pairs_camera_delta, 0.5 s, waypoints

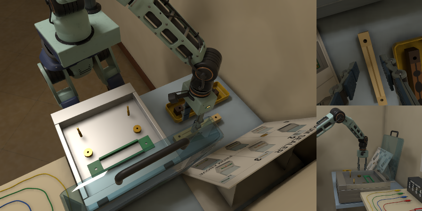R 114 57 825, -4 57 82, -51 -72 48, 44. Base. Camera 805, 4 -58 -81

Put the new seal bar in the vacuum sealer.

position x=+24 y=+3 z=+30 rotation rx=-0.1 ry=+0.4 rz=+0.0 | base forward=+0 left=+0 turn_left=+0.0
